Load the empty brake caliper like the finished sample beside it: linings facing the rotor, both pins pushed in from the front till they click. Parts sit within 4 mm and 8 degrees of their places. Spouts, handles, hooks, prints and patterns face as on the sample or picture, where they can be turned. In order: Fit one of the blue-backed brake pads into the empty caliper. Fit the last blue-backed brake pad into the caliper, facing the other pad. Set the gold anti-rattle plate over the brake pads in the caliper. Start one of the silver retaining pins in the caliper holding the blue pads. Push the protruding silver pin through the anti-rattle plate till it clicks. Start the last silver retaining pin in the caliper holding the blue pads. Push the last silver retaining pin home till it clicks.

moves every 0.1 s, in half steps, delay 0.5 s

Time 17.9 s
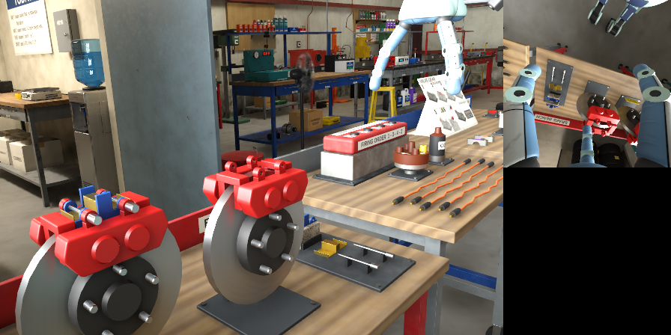C515 R569517426500600500416501445142t500418647i571541647m429541647e609437350

hold
B503498502
B512492506
B524484511
B535477516
B542472519
B545470521
B544471521
B541473519
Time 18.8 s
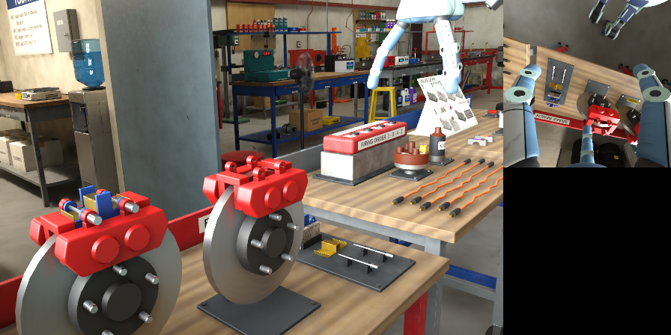C515 R568516431500600501417501444142t500418647i571541647m429541647e609437356

B533478516
B524484511
B512492506
hold
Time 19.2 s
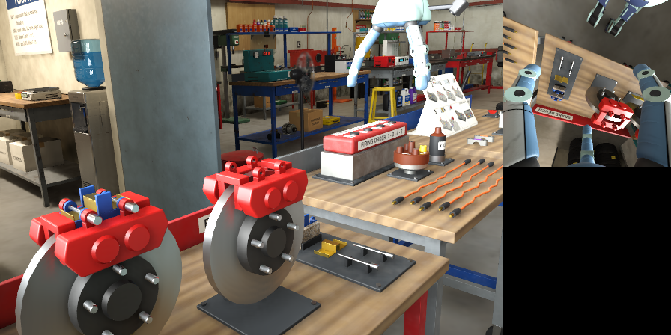C515 R563517452500600500421501439142t500418647i571541647m429541647e608437379

hold
hold
hold
hold
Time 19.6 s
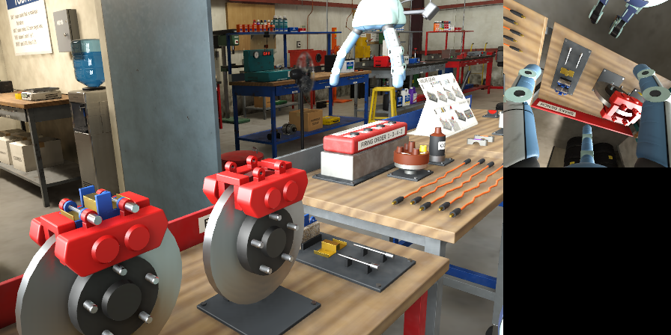C515 R559517465500600500423500436142t500418647i571541647m429541647e607437392

hold
hold
R495512510500508500500t500507500i494497500m506497500
R487530523500518500500t500512500i490494500m510494500
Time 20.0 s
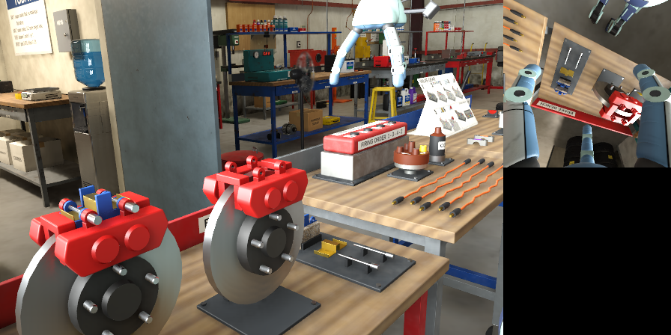C515 R560517463500600500423501436142t500418647i571541647m429541647e607437392

R478548539500530500500t500511500i490494500m510494500
R471564549500540500500t500509499i491495499m509495499
R469576556500546500500t500506500i491495500m509495500
R467582562500548500500t500505500i490495500m510495500
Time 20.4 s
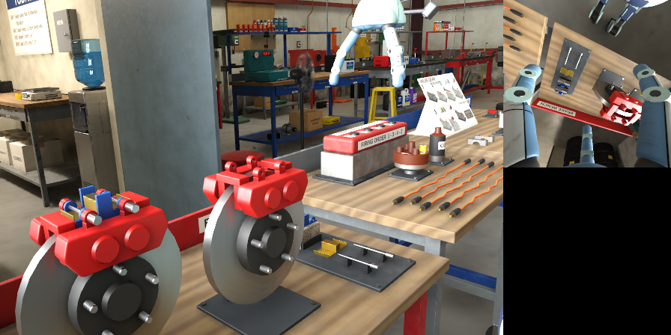C515 R559518464500600500422501438142t500420647i569540647m431540647e607437393

R465584564502550500500t500505500i490494500m510494500
R465584562502552500500t500507500i490494500m510494500
R465584564502554500500t500508500i490494500m510494500
R465582564502552500500t500508500i490494500m510494500
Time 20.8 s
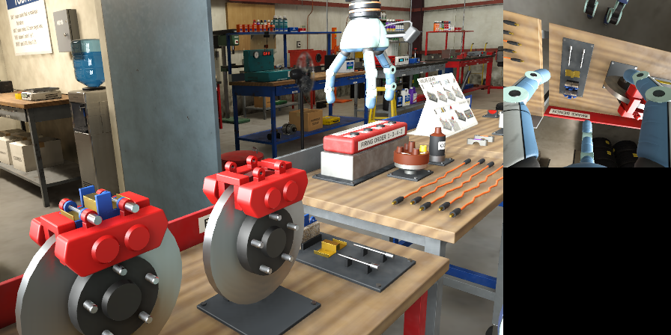C515 R553533476501600500406501467112t500434647i555532647m445532647e599440405

R463584564502552500500t500508500i490494500m510494500
R465584564502552500500t500509500i490494500m510494500
R465584564502552500500t500509500i489494500m511494500
R465584564502550502500t500511500i489494500m511494500
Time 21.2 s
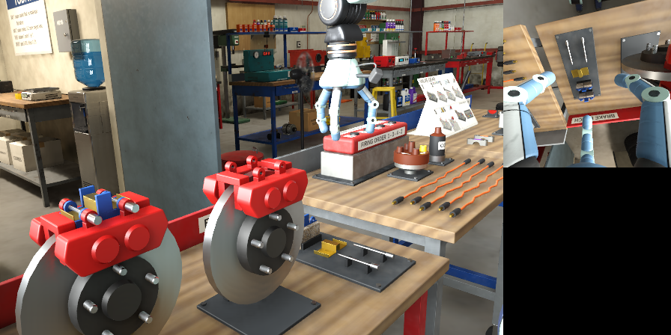C515 R546550488501600500400501501090t500442647i544525647m456525647e587448422

R467586562502548502500t500512500i495497500m505497500
R469586556502544500500t500512500i496497500m504497500
R476584541502534500500t500512500
R485580525502522502500t500509497i486492495m514492495
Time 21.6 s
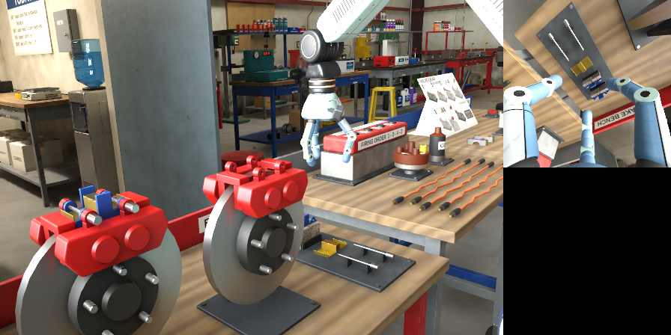C515 R538568502502600499408502539065t500453647i532518647m468518647e577462439

R493560514502510502500t500504500i499500500m501500500
R498538506
R500518502t500500501
R500506500500500500500
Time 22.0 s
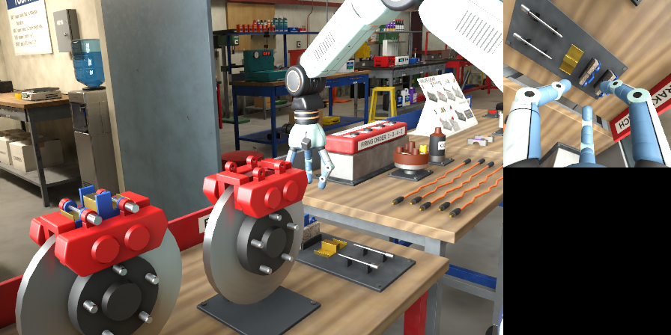C515 R531588514502600499425502567044t500468647i525514647m475514647e570479451

hold
hold
hold
hold
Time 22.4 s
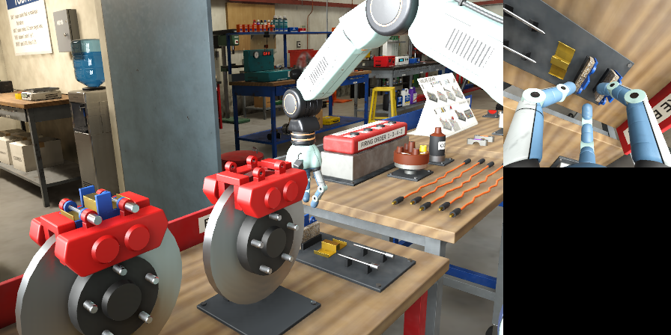C515 R530597515501600499428501570039t500472647i523514647m477514647e568485454

hold
R500514500t500505500i495497500m505497500
R498530502
R498540502t500505500i495497500m505497500
R500542500t500505500i495497500m505497500
R500534500t500504500i495497500m505497500
R500522500t500505500i495497499m505497499
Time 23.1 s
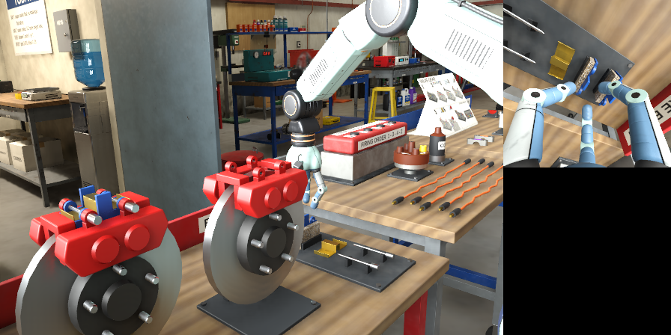C515 R530597515501600499429501570040t500472646i524514647m476514647e568486455

R500510500t500505500i495497499m505497499
Rt500505500i495497500m505497500
Rt500505500
Rt500505500i496498500m504498500
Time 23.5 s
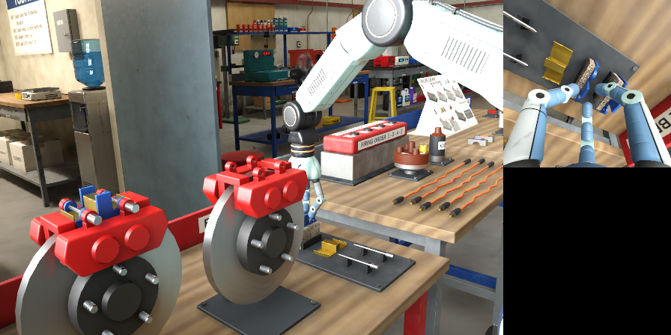C515 R530607515501600499429501570023t500480646i517510647m483510647e566491457

Rt500505500i495497500m505497500
Rt500499500i495497500m505497500
Rt500505497i495496496m505496496
Rt500513493i487491490m513491490
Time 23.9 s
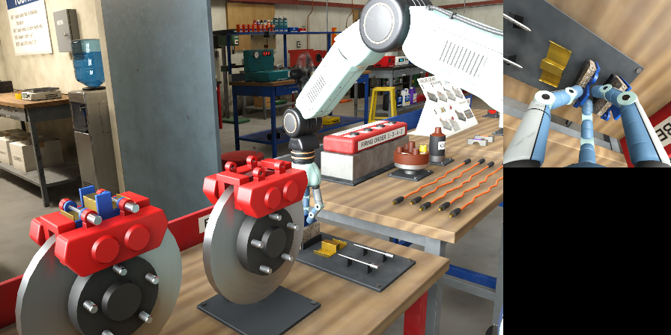C515 R530608515501600499429501570012t500485646i512507647m488507647e566492457

Rt500521488i480487483m520487483
Rt500521487
Ri481487485m519487485
Rt500520488
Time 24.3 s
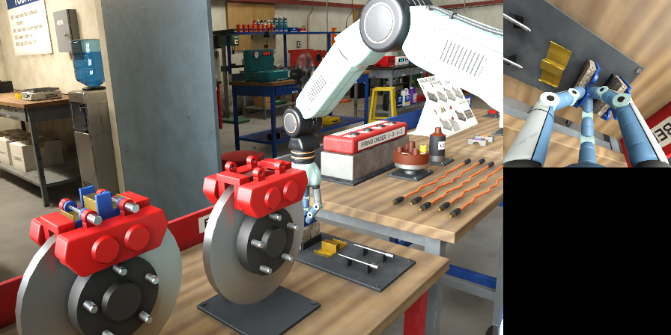C515 R530608515501600499429501570005t500487647i507505647m493505647e566492457

Ri482486485m518486485
hold
hold
hold
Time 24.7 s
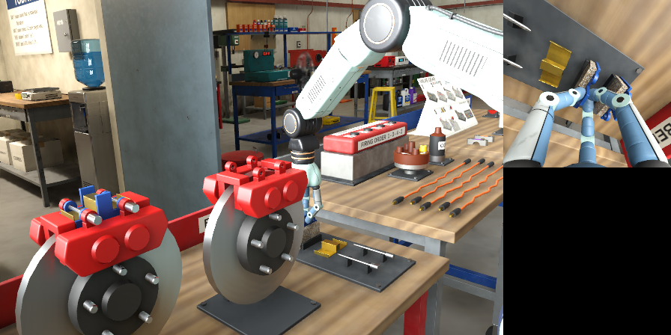C515 R530608515501600499429501570001t500489646i505505645m494505645e566492457

R500496500
hold
Ri483485485m517485485
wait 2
R500480500
R500460498
R500436496t500519489i480487484m521487484
R499420490
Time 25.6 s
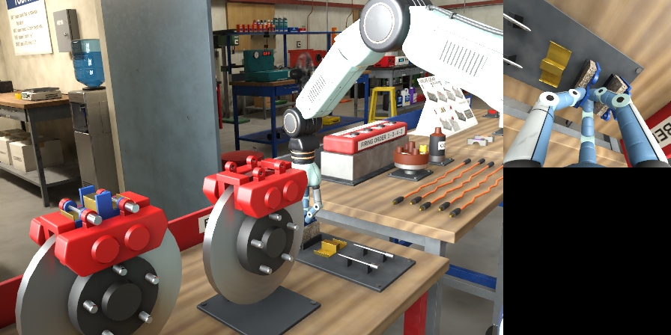C515 R530608515501600499429501570001t500489646i506504645m494504645e566492457

R491404476
R488402459
R484402453
R483404449
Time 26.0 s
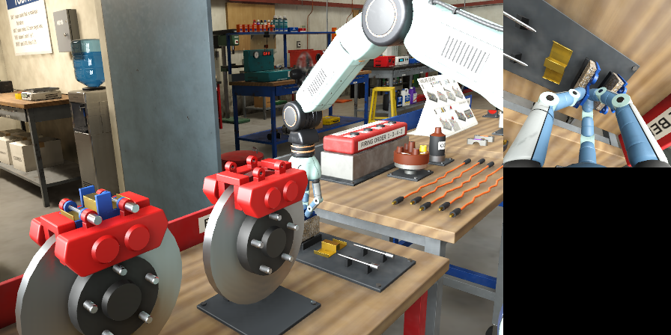C515 R530600515501600499429501570001t500489646i506504645m494504645e567487455

R483404447
R483402447
R483402449
R483404449
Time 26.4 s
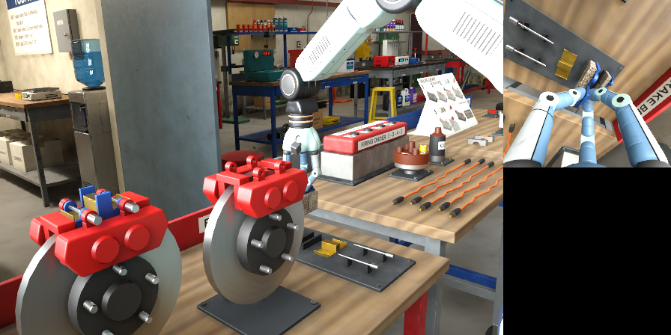C515 R528579508501600500429501570001t500489646i506505645m495505645e570472446

R483404449
R481404447
R475414441
R468422432496500502500
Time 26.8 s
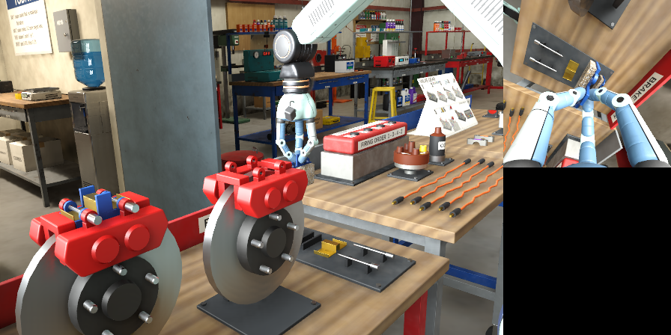C515 R523555495501600500429501570001t500489646i506505645m495505645e574460434

R458438424494500502500
R448456417494500502500
R442480415492498504500
R438498417490498505500
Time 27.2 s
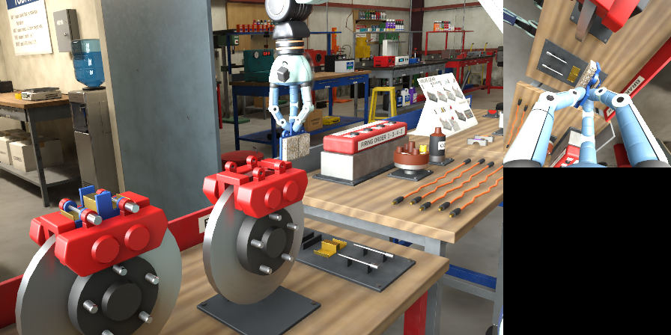C515 R519538484501600500429501570001t500489646i506504645m495505645e578453424

R442508423492500504500
R449510433492500504500
R462508452
R478506471496500502500
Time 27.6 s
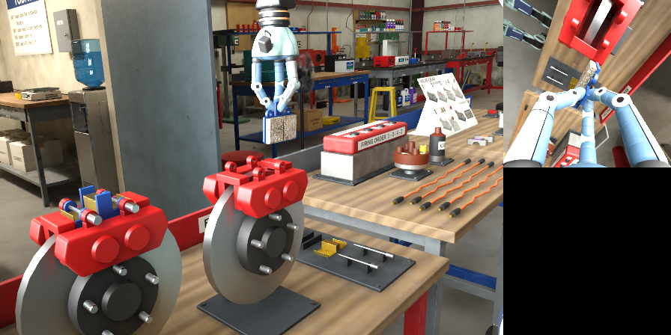C515 R508528466499600496428502570001t500489646i506505645m495505645e577450417

R489502485
hold
hold
hold
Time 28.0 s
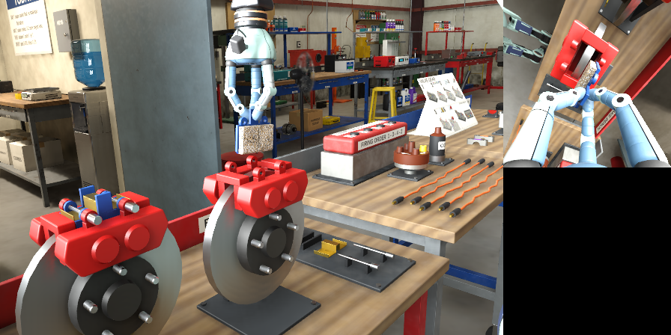C515 R497530451497600491428504569001t500489646i506505645m495505645e573451414

hold
hold
hold
hold
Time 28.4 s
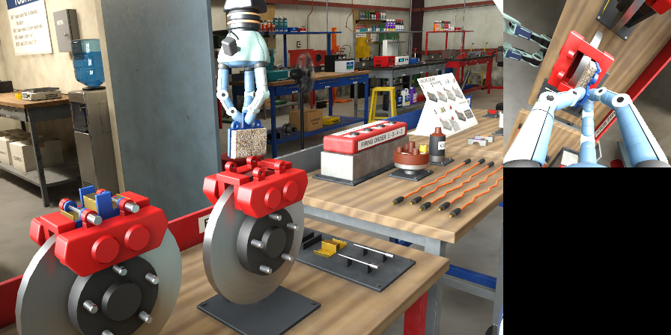C515 R495531450496599490428504569001t500489646i506505645m495505645e573451414

hold
R502500500
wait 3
R496508502500502500500
R494518504498504498500
R496524504
R500522502500502500500
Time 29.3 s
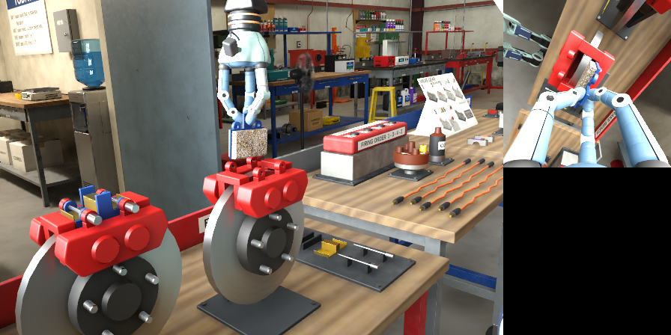C515 R496531450496599490428504569001t500489646i506505645m495505645e573451414

R504516502
R504510504
R500514500504500496500
R494520494508500492500
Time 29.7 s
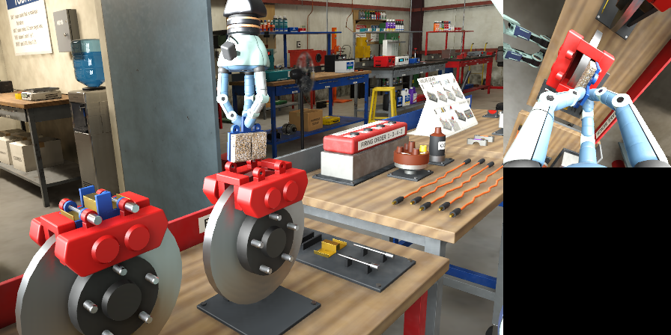C515 R495534450497599489429506570001t500489646i506505645m495505645e571452415

R492528492510500493500
R494534494510500495500
R496536496508500496500
R498532496506500500500
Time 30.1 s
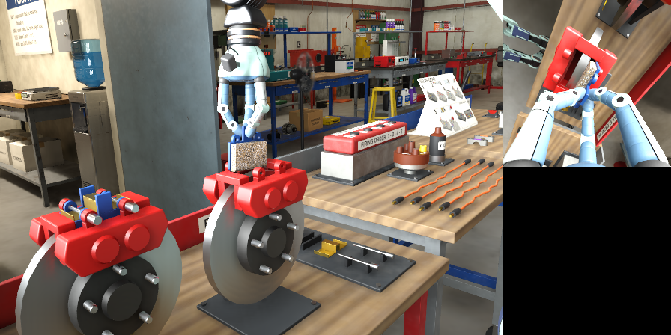C515 R495538451498600490430505571001t500489646i506505645m495505645e570453415

R500522500
R500510500
R500504500
hold
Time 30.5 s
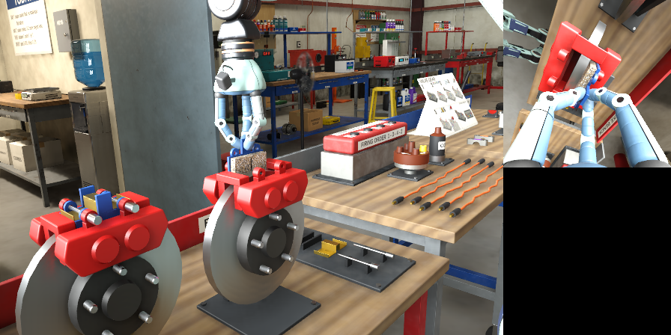C515 R494546449502600498430503571001t500489646i506504645m495505645e567454415

hold
R500502500t500510495i489493493m511493493
Rt500501500i499500500m501500500
Rt500498500i502501500m498501500
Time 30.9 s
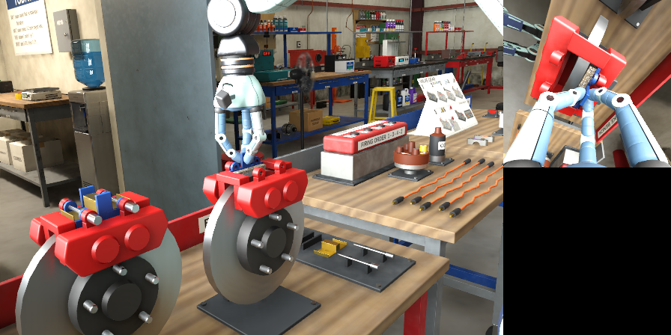C515 R494549449501600499430502571000t500489646i506504645m495505645e566455415

Rt500497500i503501500m497501500
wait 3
Rt500501500
hold
hold
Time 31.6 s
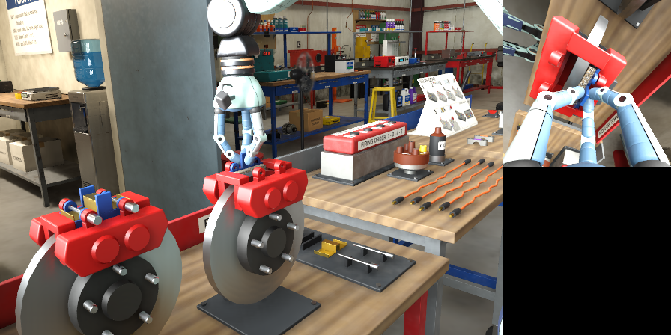C515 R494550449501600499430502571008t500486646i509506645m492507645e566455415

R500484500t500489500i511506501m488506501
R502464502t500486500i514507501m485507501
R509450517502500502500i513506501
R518446537
R531466566m496502500
R539490588
R541506596i501501500
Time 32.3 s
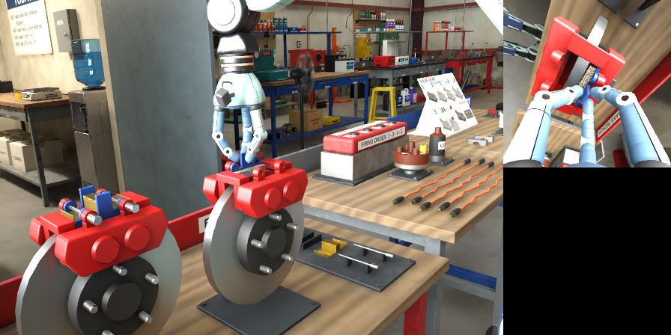C515 R494546449501600499430502571025t500478646i516510646m484510646e567454414

R543510598
R541520596500498500500
R537530596
R531546592
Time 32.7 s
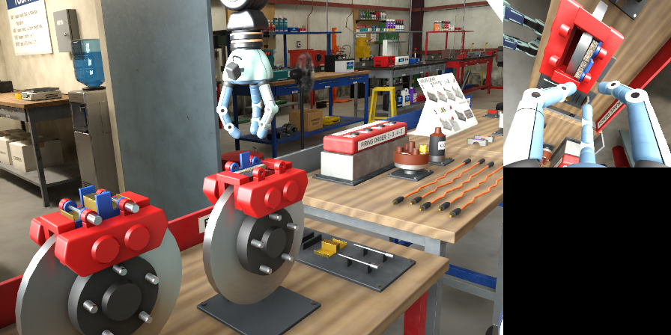C515 R500538463500600500430500571039t500472646i524513647m476514646e571453418

R526556585
R520566577
R516576573
R514582571
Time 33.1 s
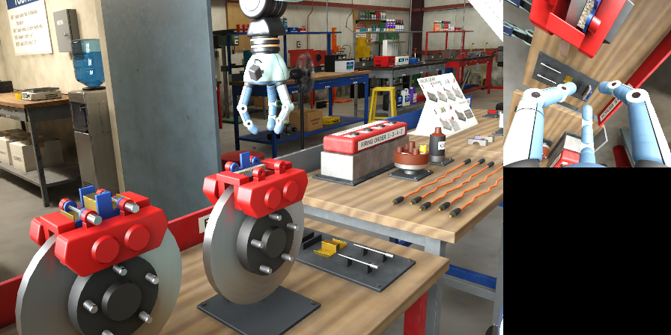C515 R509543484500600499429501571040t500472646i524514647m476514646e571458427

R512584569
R510584569
R510582567502498500500
R511582561
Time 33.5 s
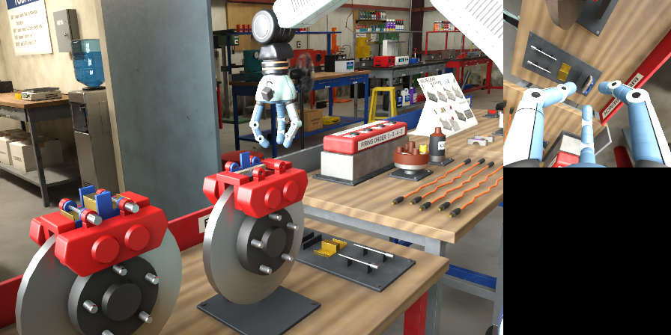C515 R514559504501600499429501571040t500472646i524514647m476514646e568468439

R511584555
R506584540
R503578526
R501558512
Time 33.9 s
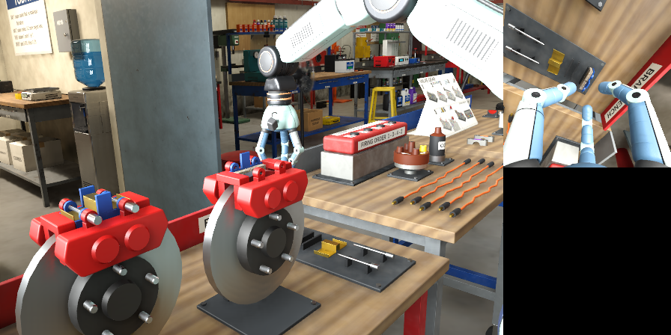C515 R517576517501600499429501570040t500472646i524514647m476514646e565484451

R502538504
R500516500
R500504498500500498500
hold
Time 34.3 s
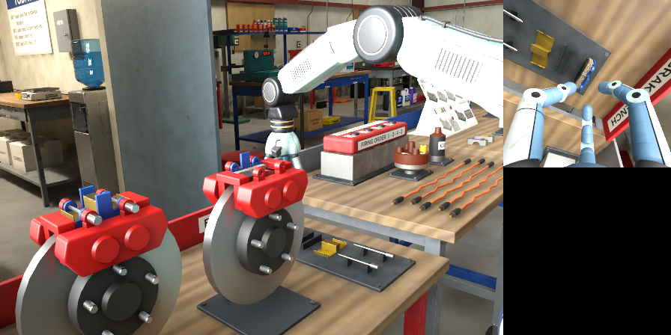C515 R518594526501600499429501570040t500472646i524514647m476514646e563500459

hold
R500500500
hold
hold
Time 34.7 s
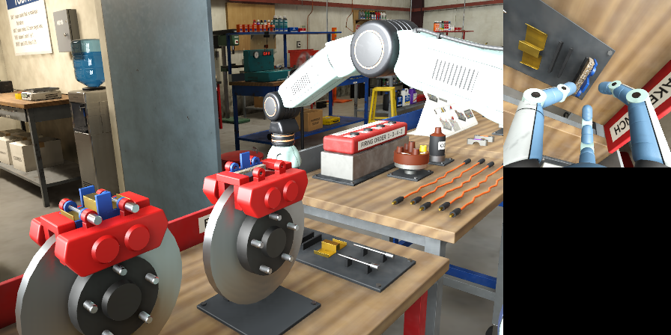C515 R519599527501600499429502570040t500472646i524514647m476514646e563503460

R500512502t500504500i496497500m503498500
R500524502500500502500
R502534500t500504500i496498500m503498500
R502536500t500504500i496498500m503498500
R500530500t500504500i496498500m503498500
R500518500t500504500i496498500m503498500
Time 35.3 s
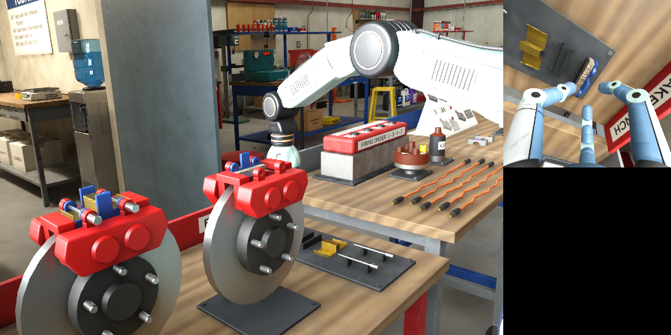C515 R519600527501600499429502570038t500473646i524514647m476514646e562504460

R498506500t500504500i496497500m504498500
R500502500t500504500i496497500m504498500
Rt500504500i495497500m504498500
Rt500504500i495498500m504498500
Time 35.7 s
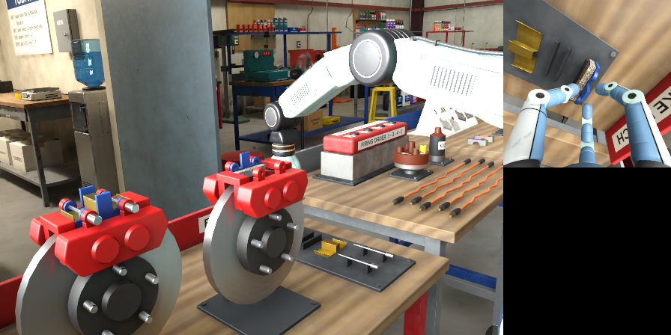C515 R519608527501600499429501570027t500480646i518510647m480511646e562508461

Rt500504500i495498500m504498500
Rt500504500i495497500m504498500
Rt500504500i495497499m504497500
Rt500499500i500499499m504497500
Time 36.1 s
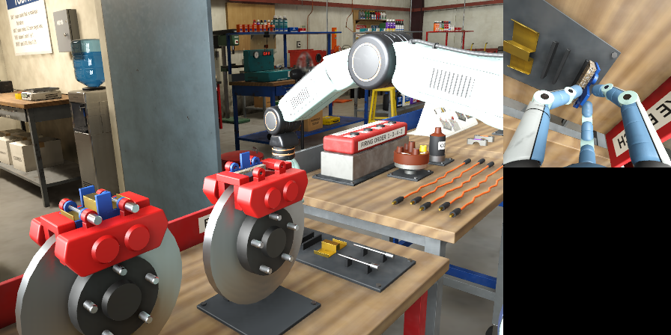C515 R519608527501600499429501570018t500484646i514508647m484509646e562508461

Rt500499500m504497500
Rm505497500
Rm505497500
Rm505497499
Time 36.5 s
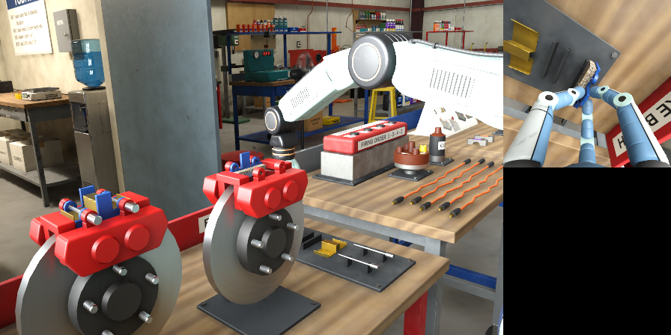C515 R519608527501600499429501570009t500488647i509506647m488507647e562508461

Rt500508496i491495495m509494494
Rt500516491i482490488m517489486
R500498500t500521488i476486482m522486480
R500482500i478487484
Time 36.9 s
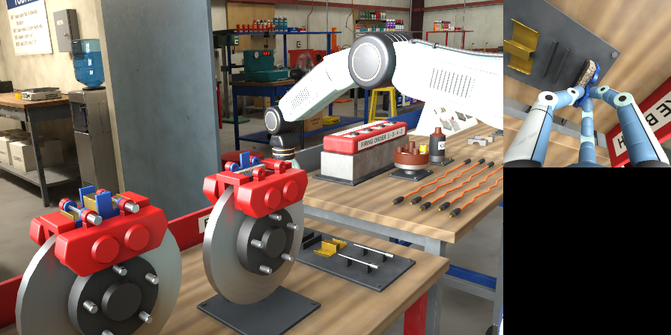C515 R519608527501600499429501570007t500486647i510506646m493505648e562508461

R500464500i479488484m521486482
R500440496500496500500
R501420488500486500500
R502410470500466500500
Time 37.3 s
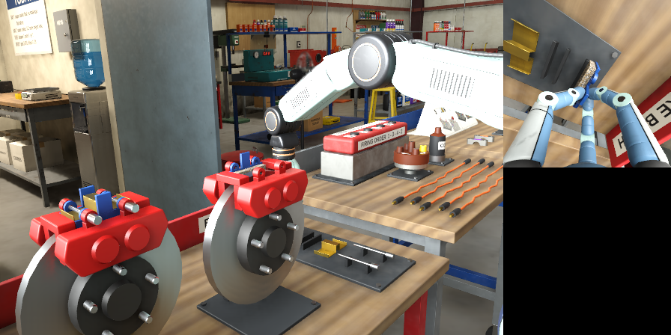C515 R519608527501600499429501570001t500488646i507504644m496504645e562508461

R505414452500444500500
R505416444500432500500
R505420440500428500500
R505420438498426500500
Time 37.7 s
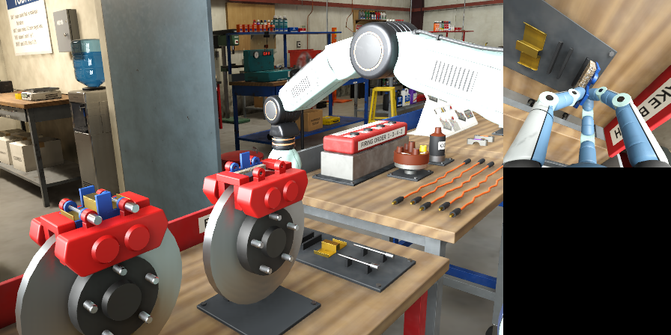C515 R519596526500600499425501567000t500489646i506504644m496504645e563499459

R505422438498426500500
R505420438500426500500
R505422440500426498500
R505422440498426498500
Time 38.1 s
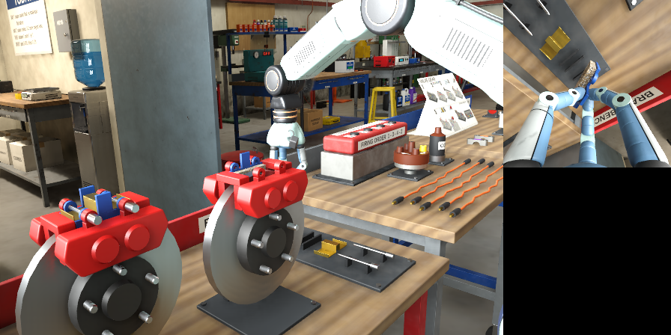C515 R520576513500600500402500518000t500489646i506504644m496504645e566480449

R505422440498426500500
R503420440500426500500
R503420438500426500500
R501424436498426500500
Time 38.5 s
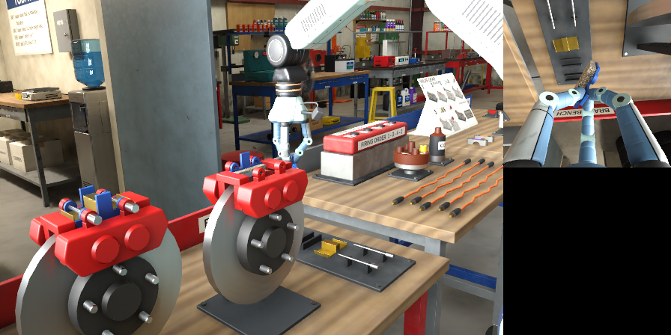C515 R521559499500600500408501461000t500489646i506504644m496504645e571464438

R499432436498426500500
R492442431500426502500
R486454427500426504500
R478468423500426506500
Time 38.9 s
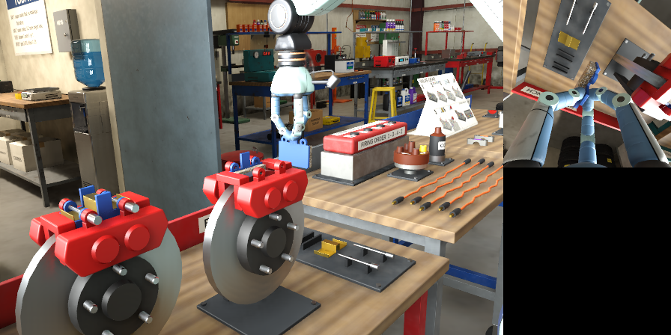C515 R522544487500600501438500422000t500489646i506504644m496504645e578453426

R470482418500428506500
R461494414500426508500
R455504411500428508500
R456508418500436508500
